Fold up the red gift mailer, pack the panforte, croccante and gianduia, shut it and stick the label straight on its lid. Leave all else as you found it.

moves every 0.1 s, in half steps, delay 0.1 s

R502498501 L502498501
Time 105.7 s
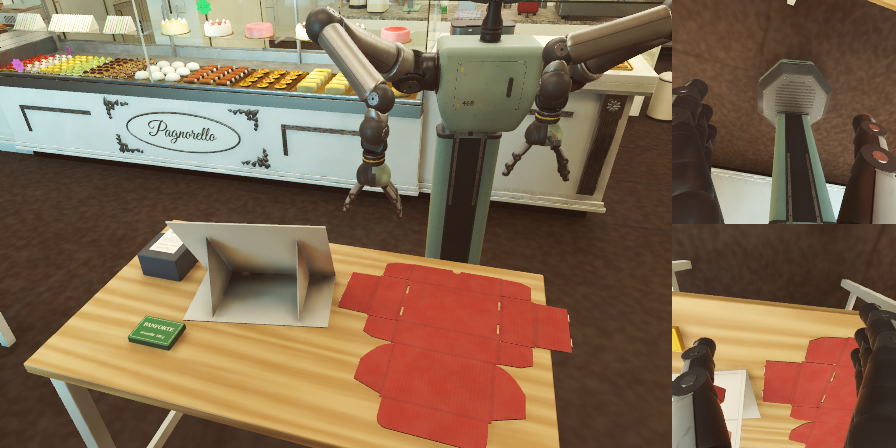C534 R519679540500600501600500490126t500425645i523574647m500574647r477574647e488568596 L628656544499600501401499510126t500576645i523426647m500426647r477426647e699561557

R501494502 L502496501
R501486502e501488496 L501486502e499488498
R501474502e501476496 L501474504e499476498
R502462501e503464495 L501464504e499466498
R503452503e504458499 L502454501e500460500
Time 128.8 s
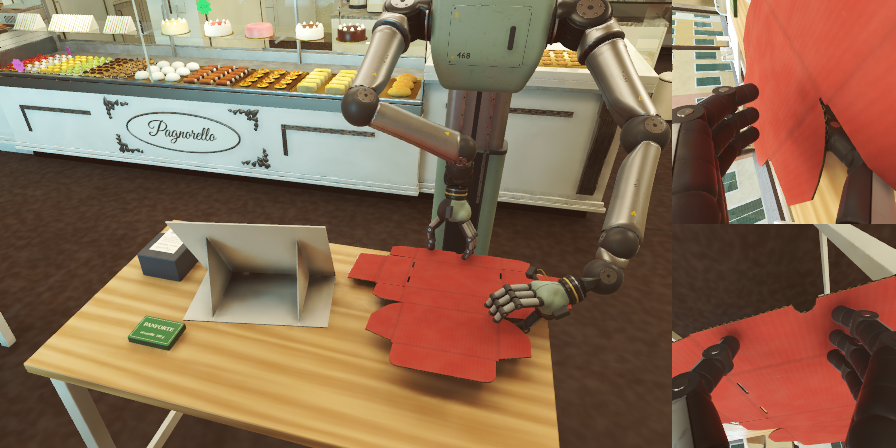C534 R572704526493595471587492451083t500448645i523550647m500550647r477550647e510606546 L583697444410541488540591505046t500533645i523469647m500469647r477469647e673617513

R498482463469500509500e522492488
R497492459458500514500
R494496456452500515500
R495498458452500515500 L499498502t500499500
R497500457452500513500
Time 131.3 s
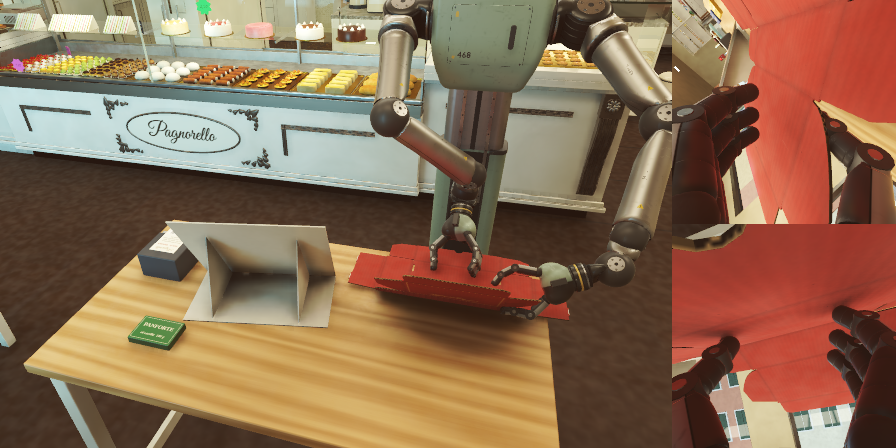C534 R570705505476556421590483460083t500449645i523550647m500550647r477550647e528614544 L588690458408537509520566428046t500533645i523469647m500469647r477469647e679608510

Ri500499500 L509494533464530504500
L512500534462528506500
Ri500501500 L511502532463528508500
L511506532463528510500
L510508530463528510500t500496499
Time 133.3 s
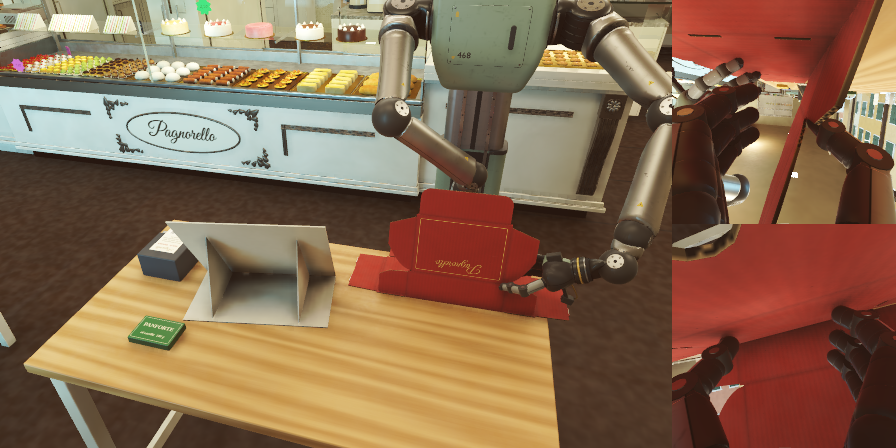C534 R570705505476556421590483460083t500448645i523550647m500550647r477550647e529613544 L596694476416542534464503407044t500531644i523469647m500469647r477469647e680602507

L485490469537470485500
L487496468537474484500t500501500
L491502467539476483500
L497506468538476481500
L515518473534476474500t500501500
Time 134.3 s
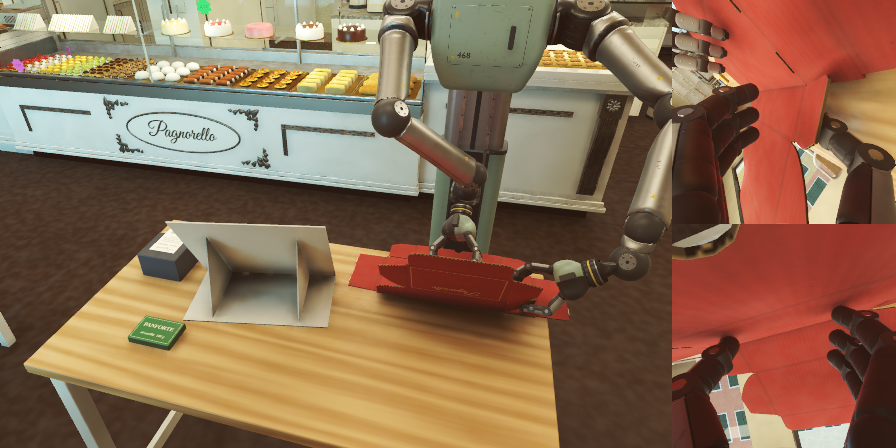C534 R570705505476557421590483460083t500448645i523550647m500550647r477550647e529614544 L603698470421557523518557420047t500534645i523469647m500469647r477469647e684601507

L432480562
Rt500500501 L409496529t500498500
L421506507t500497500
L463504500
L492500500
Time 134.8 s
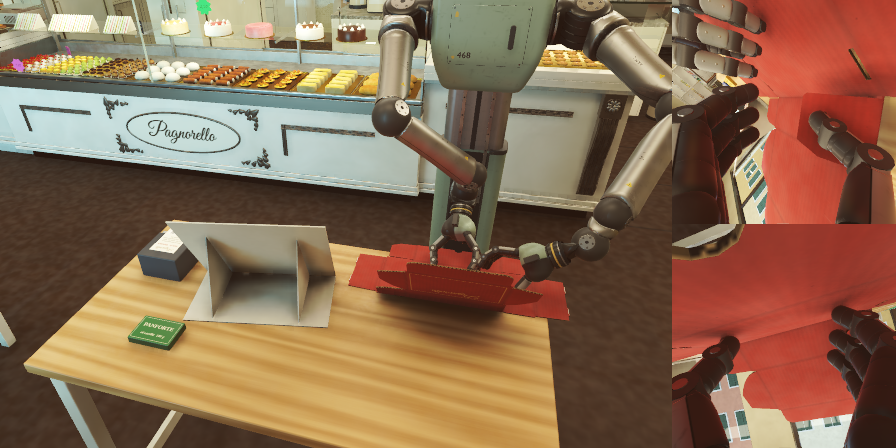C534 R570705505476556421590482460083t500449645i523550647m500550647r477550647e529613543 L586695481422557524518558420046t500533645i523469647m500469647r477469647e685600507

hold
hold
Rt500499500 Lt500500499
hold
L496500499t500501499
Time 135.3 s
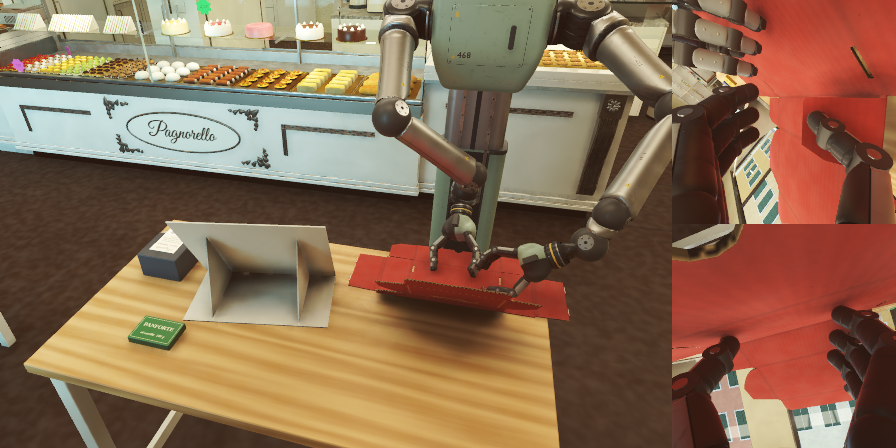C534 R570705505476556421590483460083t500449645i523550647m500550647r477550647e529613544 L586695480421557523518558420044t500531645i523469647m500469647r477469647e684600507

hold
L498500501t500502500
Lt500502501
hold
L501498502502500499500t500502501
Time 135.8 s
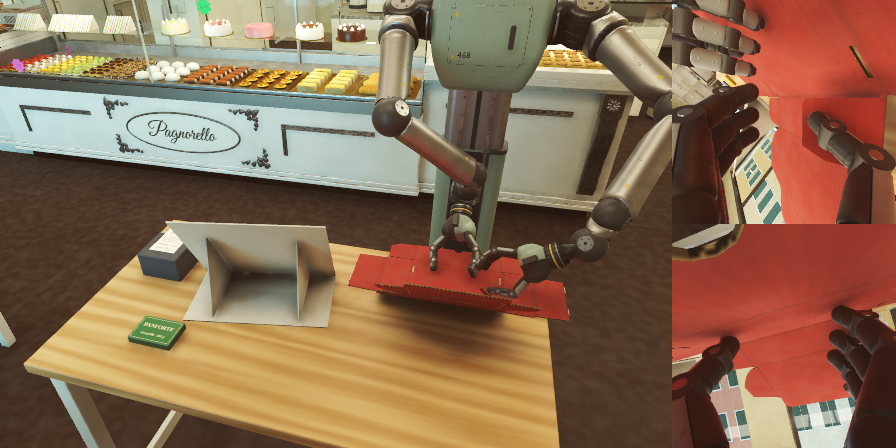C534 R570705505476556421590482460083t500448645i523550647m500550647r477550647e529613544 L586696480421557523518558420045t500532644i523469647m500469647r477469647e684600507

L522478511513490496500e526482503
R499502502501498496500 L547456520529476492500
R496486499511496493500 L558452530535470490500
R495466495522494488500 L556458538535468492500
R494466485534496487500 L545476550533466499500t500499500
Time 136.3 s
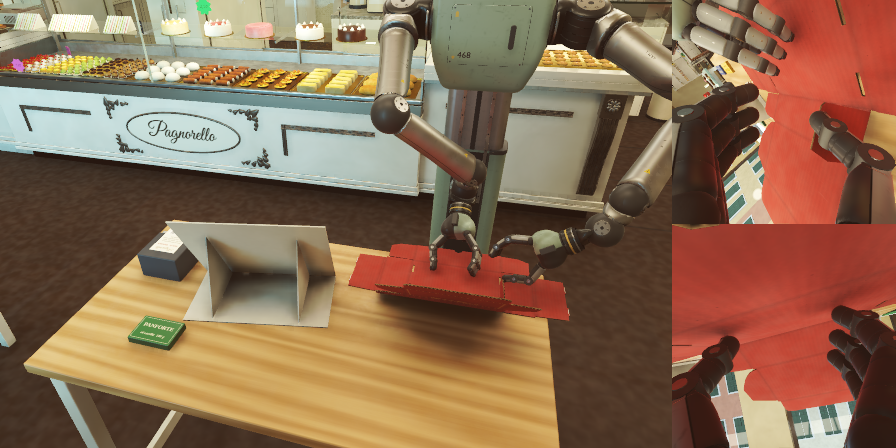C534 R569703504478561424590483460084t500448645i523550647m500550647r477550647e528610542 L596687484421557521535571439046t500533645i523469647m500469647r477469647e695595511

R494484477542498488500e462416475 L536498563532464504500
R496494472544500488500t500501500 L529512569529462507500
R498496469544500486500 L524518570527462507500
R497496468546500485500 L523520575527462509500
R497498468546500487500 L521520575525462510500e537516550
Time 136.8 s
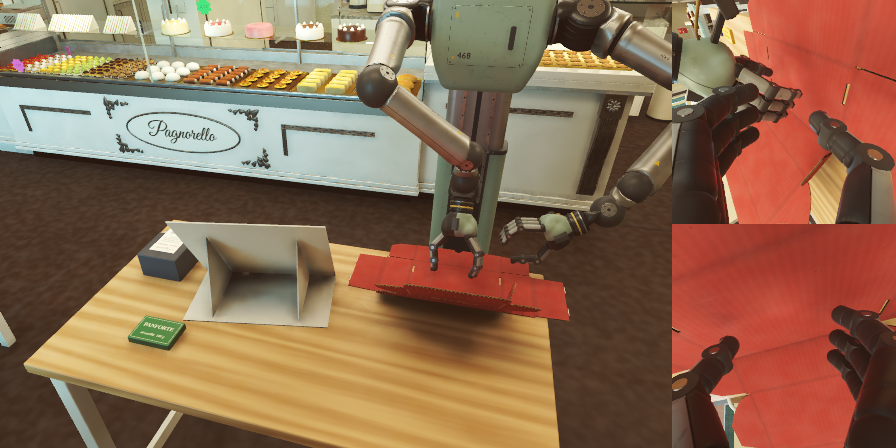C534 R569701498488587453589489456084t500448645i523550647m500550647r477550647e519591536 L605688501413550507547585477046t500533645i523469647m500469647r477469647e714598526

R497498468546500487500 L516526581523460508500e527518546
R498502469544500488500 L505532586519458507500
R496512476537500490500 L490538592512460505500
R498524484527500493500 L478542587505466503500
R498532492515500496500 L475562561500478500500
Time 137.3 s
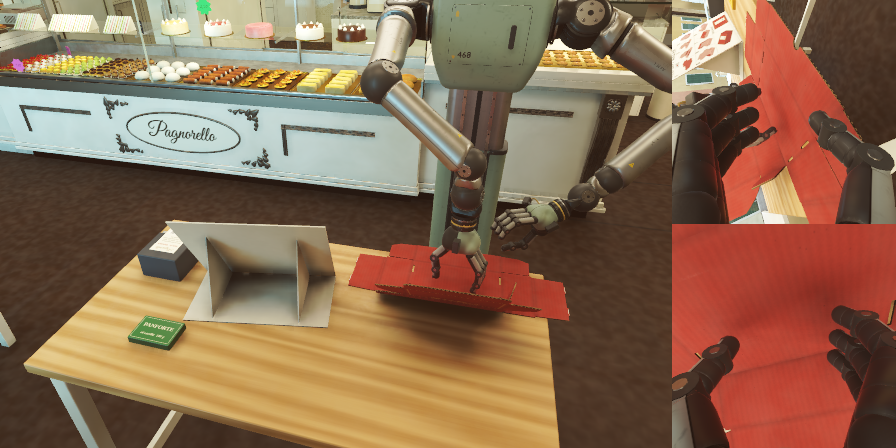C534 R569703490497599490588498453083t500448645i523550647m500550647r477550647e521588535 L607697524413545482544589509046t500533645i523469647m500469647r477469647e721606539

R498534499 L474580528498488501500
R499524502 L462550483498496501500
L451506451495502497500e464518468
Rt500501500 L464470460484514494500e487484462
R497516503i500501501 L485452492473526493500
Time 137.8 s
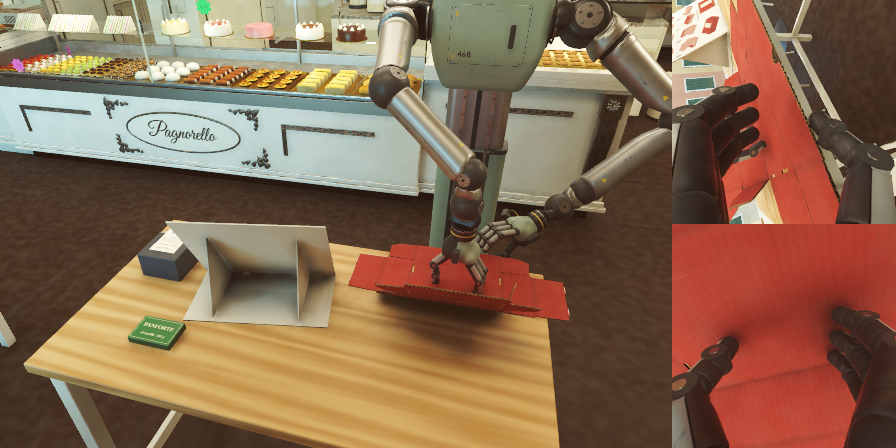C534 R569707489499600495588498453084t500448645i523549646m500550647r477550647e526592535 L597707523414545475544589509046t500533645i523469647m500469647r477469647e712620540

L495450505469532492500
L497456505467532493500
Ri500502502 L496460501467534494500
Rt500502501 L496462493467536494500t500495499
L495464474472536497500
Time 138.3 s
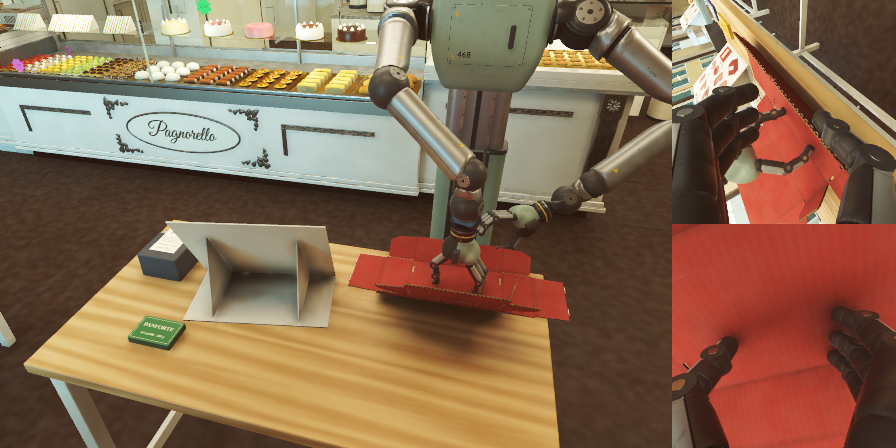C534 R569707489500600495588498453084t500447645i523549646m500549647r477550647e526592535 L596696523411545490545582465049t500536645i523469647m500469647r477469647e715609533

Rt500503501i500503502 L494466456479538498500t500494499
L494480433489532499500t500494499
L494500419501522498500t500495499
R497518505499500502500i500503501 L497516420513510496500e458498460
L496524433520500497500e458508468
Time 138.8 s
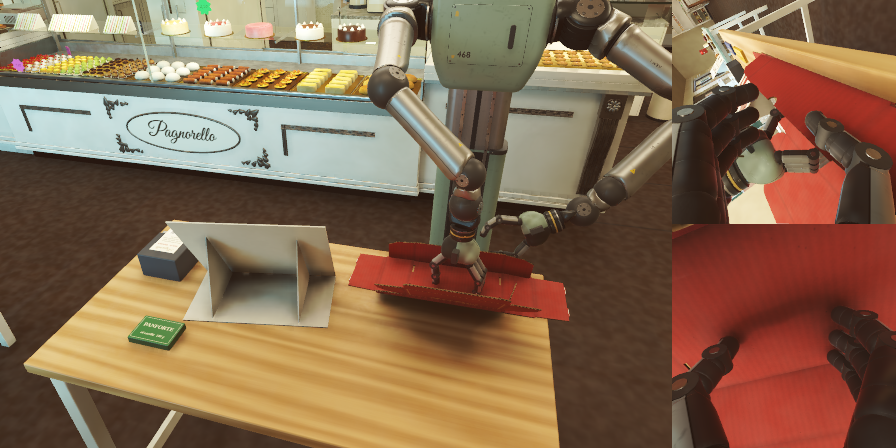C534 R569706489500600495588497453083t500448645i523550647m500549647r477550647e525592535 L595692509411545508535579450042t500529644i523469647m500469647r477469647e711604526

L498522457514498498500t500503500
L504510484508500498500t500504501
Rt500502500 L522494521513500496500t500505501
Ri500501500 L540484549526500495500t500505501
Ri500501500 L551500558534496495500t500505500
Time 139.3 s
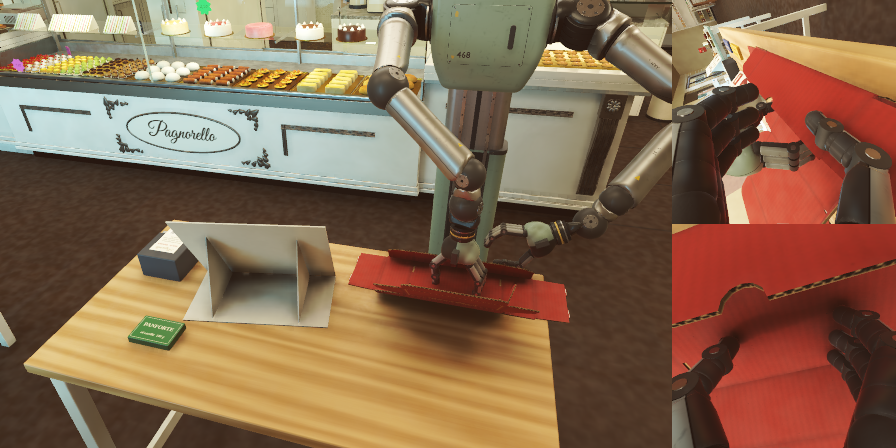C534 R569706489500600495588498453083t500448645i523551647m500549647r477550647e525592535 L597694506412546514538585462043t500530645i523469647m500469647r477469647e707604522

Ri500500501 L549520551538492494500t500505500
Ri500500501 L532522533526496495500t500502500
hold
Ri500500501 Lt500499500
Ri500499501
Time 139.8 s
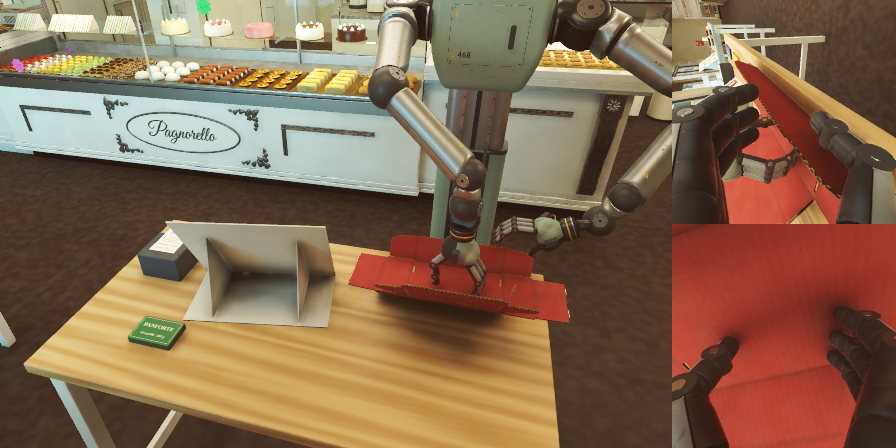C534 R569706489500600495588498453083t500448645i523551646m500549647r477550647e525592535 L606697515413545520542589482047t500534645i523469647m500469647r477469647e712603527

Rt500503501
L509498489502500493500
L531498460502502479500
L535496432501504473500
L507490421498508484500
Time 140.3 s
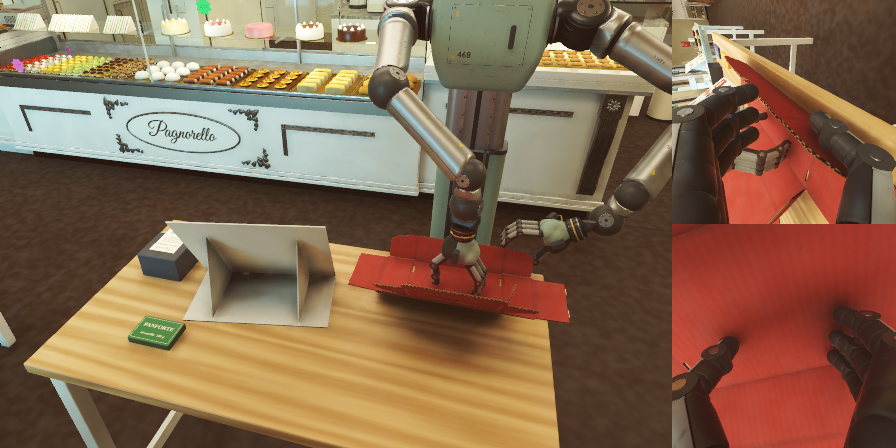C534 R569706489500600495588498453084t500448645i523551646m500549647r477550647e526592535 L611697509418553522550585482046t500533645i523469647m500469647r477469647e712601525

Ri500498501 L472484429489512497500e455490458
L445484459475518509500t500499500e454498463
L434488493467522517500
Rt500504501 L438494523467524524500
L448502543470522525500
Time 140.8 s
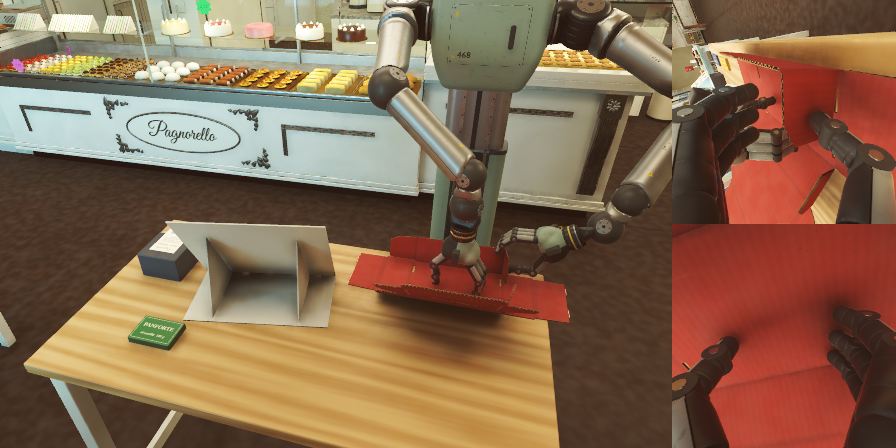C534 R569706489500600495588498453084t500448645i523551646m500549647r477550647e526592535 L600694498419553524542581460046t500533645i523469647m500469647r477469647e703598517

L457514564473518522500
L469516567478514518500
Ri500498502 L484508540488506510500
Lt500499500
Ri500497502 L500500500500500500500
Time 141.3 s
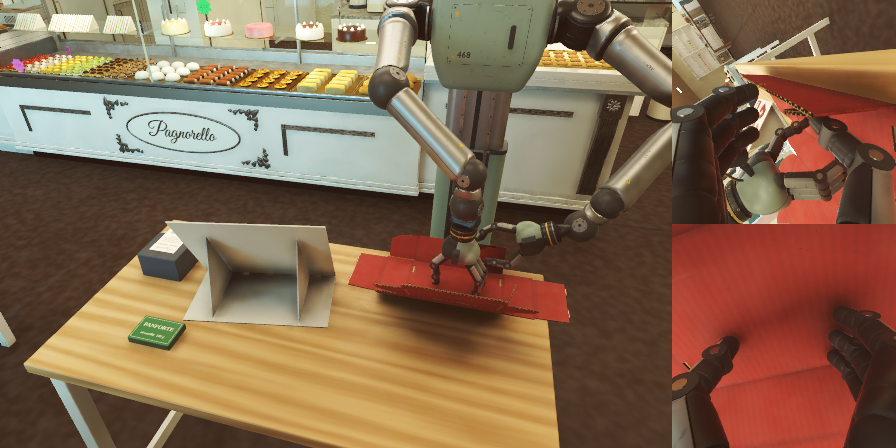C534 R569706489499600495588498453083t500448645i523551646m500549647r477550647e526592535 L592696510415546525523577440046t500533645i523469647m500469647r477469647e701605518

hold
Rt500504500i500498501 L500500500t500499500i500501500m500501500r500501500
Rt500505500i500496500m500496500r500496500 L515494479514492492500t500496500i500504500m500504500r500504500
Rt500508500i500493500m500493500r500493500 L536488449533480483500i500502500m500502500r500502500
Rt500512500i500489500m500490500r500490500 L550484432542474478500t500486497i500507499m500507499r500507499
R498516507t500513500i500487500m500489500r500489500 L555482429544474478500t500476492i500513497m500513497r500513497
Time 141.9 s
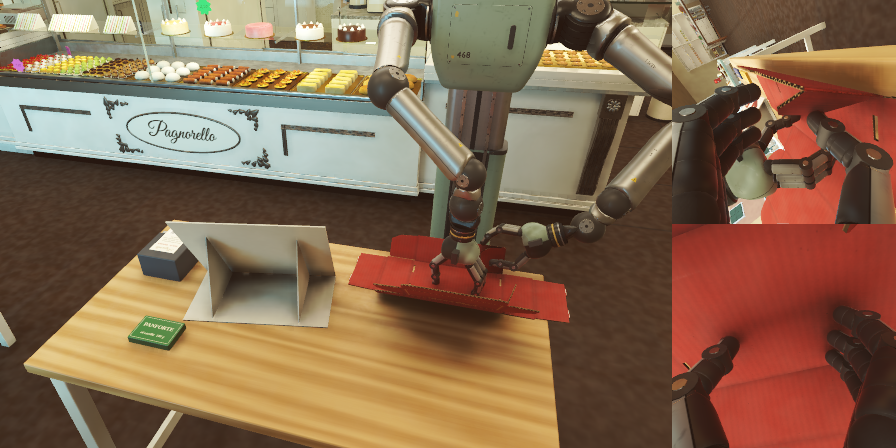C534 R569706489500600495588498453080t500448645i523551646m500546647r477547647e526592535 L596695505416548525532582452041t500530645i523471647m500471647r477471647e702603518

R497486505m500488500r500489500 L563488437536478482500t500475490i500514496m500514496r500514496
R497444505i500487501m500488500r500488500e480460495 L575494448526484491500t500507502i500498501m500498501r500498501
R499424513497484503500t500507500i500491500m500489500r500488500e477440492 L585500464516492498500
R502436531498460507500t500508500i500490500m500495500r500495500 L591504477507498502500
R502460539500446508500t500510500i500489500m500495500r500495500 L595508482502500506500i500496501m500496501r500496501
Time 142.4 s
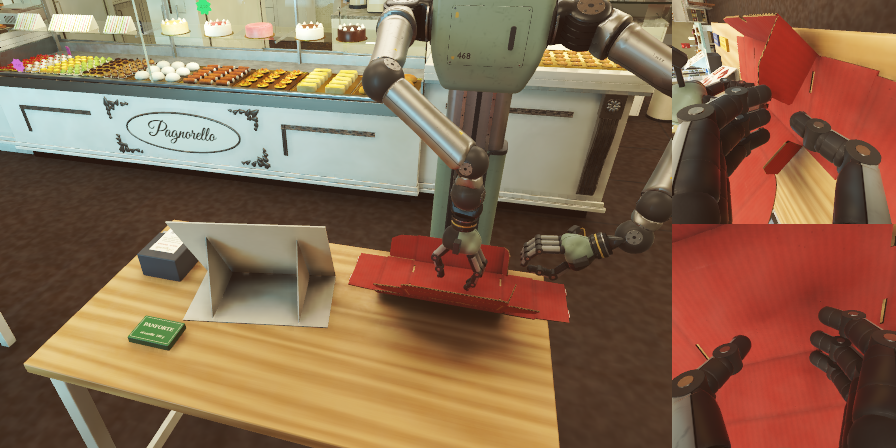C534 R569697490499600494590499457052t500460645i523538647m500531647r477530647e522585534 L616693489417551525548586485023t500519642i523478646m500478646r477478646e707598519

R502478537500444508500t500512500i500489500m500495500r500496500 L593512483502500506500t500504501
R501488535500444506500t500507499i500497500m500495499r500494499 L586530480501500504500
R501488535500442506500t500501500m500499500r500499500 L573550480
R500488537500444508500t500501500i500498500m500499500r500499500e505470496 L544542488
R500488537498444509500t500503500i500498500m500499500r500499500e507470496 L516518500
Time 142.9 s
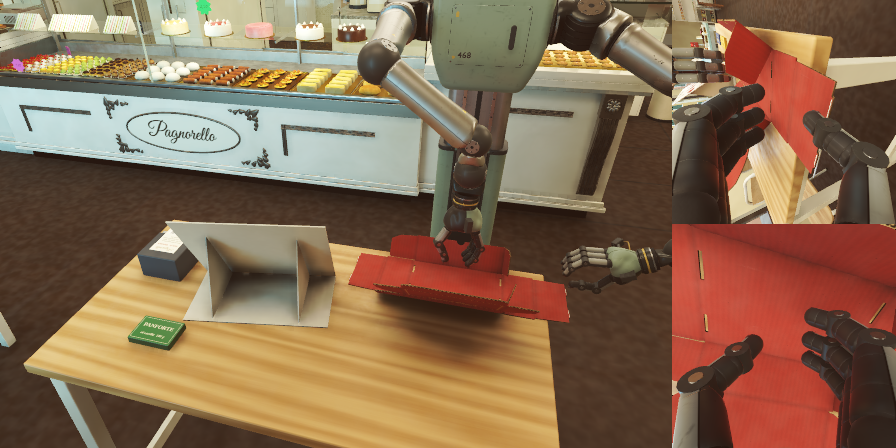C534 R570690499496600491599505509035t500471645i523527646m500524646r477523646e519575534 L641700483416547526545588486035t500527645i523474647m500474647r477474647e707601521

R502488539498442507500t500514496i500493498m500493498r500493498e507470496 L501502504
R502488539500444506500t500501500i500499500m500499500r500501500e507474496
R502488539500444508500t500499501m500502501e494494502
R500490537500444508500t500497502i500501501m500503501r500504501e488502503
R500492537500444506500
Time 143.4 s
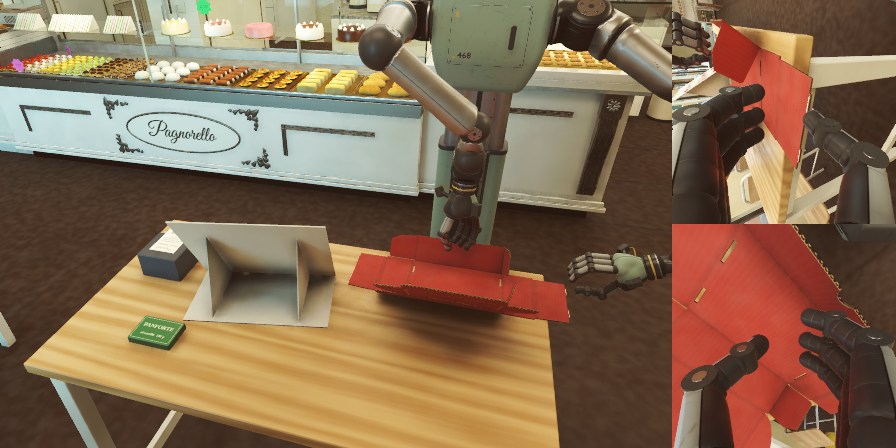C534 R570687509494599487579513560028t500476644i523524646m500522646r477523646e519568533 L643702483416547526545588486035t500527645i523474647m500474647r477474647e706603520

R501488535498444507500
R503490541496444509500
R505494546491446513500
R508506550476462517500
R511518553459482517500e570554485
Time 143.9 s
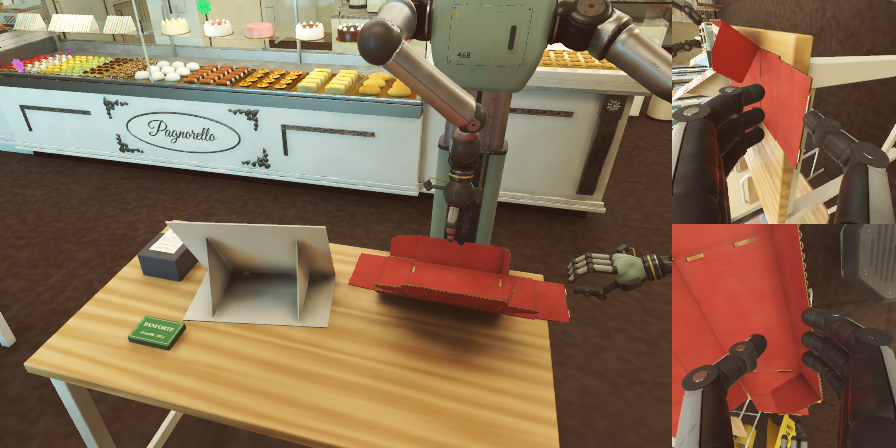C534 R571685519494598480537520591031t500475645i523524646m500524647r477524647e520564533 L643703483416547526545588486035t500527645i523474647m500474647r477474647e705603520

R511514540466494512500e561560489
R507504517484498502500e528526496
Re506504500
hold
hold
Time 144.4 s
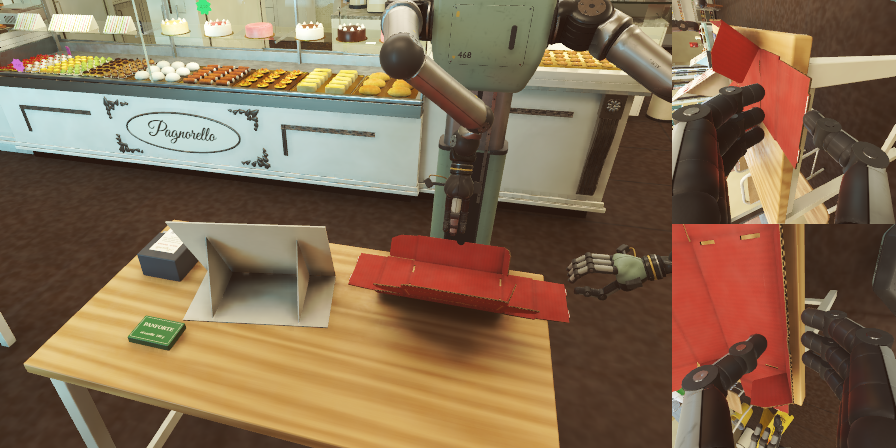C534 R573688526489591459526542587031t500475645i523524646m500524647r477524647e532573531 L643703483416547526545588486035t500527645i523474647m500474647r477474647e705603520

hold
R501500504
hold
R497500505 L499496504
hold
